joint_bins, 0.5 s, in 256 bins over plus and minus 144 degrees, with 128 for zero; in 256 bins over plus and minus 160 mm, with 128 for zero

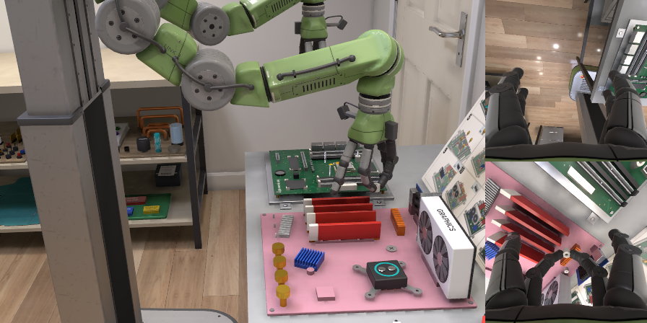R joints -6 4 33 65 135 128 100, 527 -146 80, -1 1 -100, 75 66 0, 126, tips 18 -79 146, 18 74 147, -18 12 148, -18 -11 147. L joints 24 -17 61 70 64 -153 137, 435 356 169, 0 0 -100, 13 -99 0, 126, tips 18 74 147, 18 -74 147, -18 -74 147, -18 74 147. Torso joints 784. Base. Camera 368 -1186 588, -8 91 -41, 100 7 -4

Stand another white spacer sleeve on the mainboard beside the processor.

114 126 126 135 126 131 156 255 128 128 128 128 128 128 128 128 128 128 128 128 128 128 128 128 128 128 128 255 128 128 128 128 128 128 128 128 128 128 128 128 128 128 128 128
